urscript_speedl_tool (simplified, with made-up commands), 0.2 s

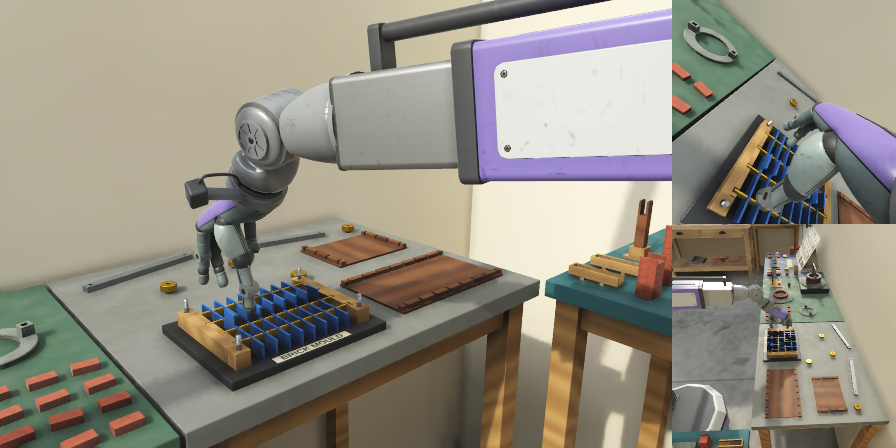R -135 262 652, 2 100 3, -63 -1 78, 77, tips 15 -3 123, 21 99 121, 4 79 123, -9 32 78, -19 33 70. Base. Camera 337, 0 27 96, 100 1 0

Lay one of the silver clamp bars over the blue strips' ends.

speedl(in_tool([0.000, 0.000, 0.000, 0.00, 0.00, 0.00]), a=5)
rq_move(0)
set_thumb([0.000, 0.000, 0.000])
set_index([0.005, -0.003, 0.000])
set_middle([0.000, 0.036, -0.005])
set_ring([0.000, 0.000, 0.000])
set_little([0.000, 0.000, 0.000])
set_base([0.000, 0.000, 0.00])
